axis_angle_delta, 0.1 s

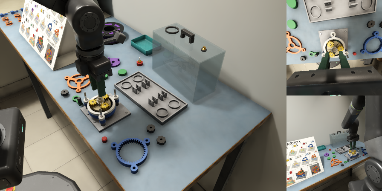R 436 1 108, 0 0 -100, 36 -93 0, 28. Base. Camera 407 -542 567, 22 70 -68, 95 -31 -1

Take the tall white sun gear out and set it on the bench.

position: -0.1 0.0 -0.5; rotation: 0.39 0.39 0.83 0.1
base: 0.0 0.0 0.0
